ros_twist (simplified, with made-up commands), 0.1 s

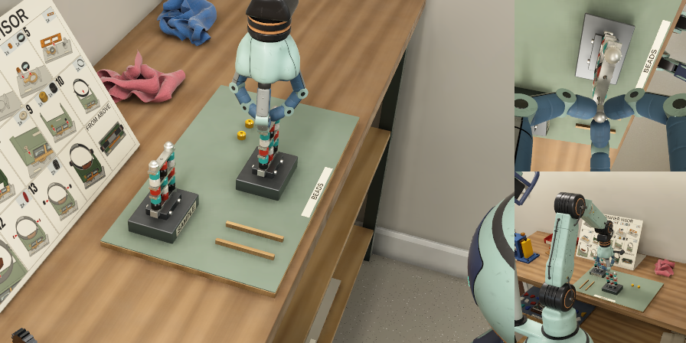R 415 29 138, -1 0 -100, -96 29 1, 9, tips 0 -12 132, 11 6 131, -11 6 132. Base. Camera 112 955 815, 25 -74 -62, -94 -35 4

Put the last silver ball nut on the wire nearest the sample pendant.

twist: {linear: {x: 0.000, y: 0.000, z: 0.000}, angular: {x: 0.00, y: 0.00, z: 0.00}}
gripper: {position: 0.000}
thumb: {thumb_x: 0.000, thumb_y: 0.000, thumb_z: 0.000}
index: {index_x: 0.000, index_y: 0.000, index_z: 0.000}
middle: {middle_x: 0.000, middle_y: 0.000, middle_z: 0.000}
cmd_vel: {linear: {x: 0.000, y: 0.000}, angular: {z: 0.00}}
